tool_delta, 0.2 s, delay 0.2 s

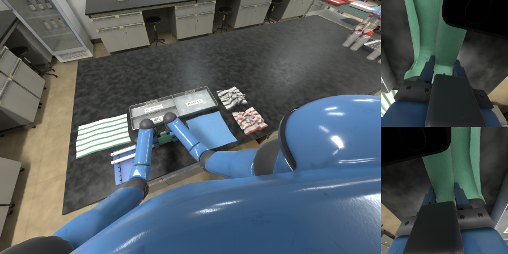R -116 814 409, 0 100 0, -35 0 94, 46. L -238 813 363, 0 100 0, 35 0 -94, 46. Base. Head -21 59. Camera 1625, 0 86 51, 100 0 0

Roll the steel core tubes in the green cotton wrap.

R500492467500500500498 L500509467500500500498 B500500500
